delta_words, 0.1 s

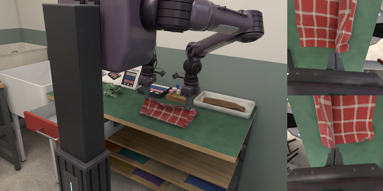R 232 488 1046, 0 100 0, 55 0 83, 2. L 30 488 1181, 1 100 0, -56 1 -83, 2. Base. Camera 1404, 1 38 92, 100 -2 0

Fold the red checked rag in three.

R right 1 up 30 away 2 tipaway 0 open 1 L up 30 away 2 tipaway 0 close 2 B500500500
